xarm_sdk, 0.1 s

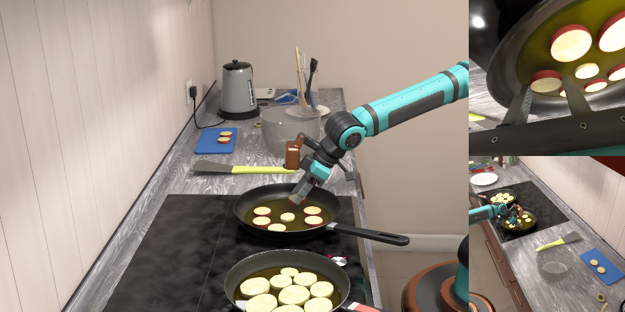R 690 -83 43, 51 -24 -83, 43 90 0, 46. Camera 1311 1169 717, -31 -88 -37, -93 35 -5
arm.set_servo_cartesian([689.8, -82.6, 42.7, 179.7, 34.1, 154.5])
arm.set_gripper_position(358)

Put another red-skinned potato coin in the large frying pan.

arm.set_servo_cartesian([689.3, -82.5, 27.8, 179.7, 34.1, 154.5])
arm.set_gripper_position(351)
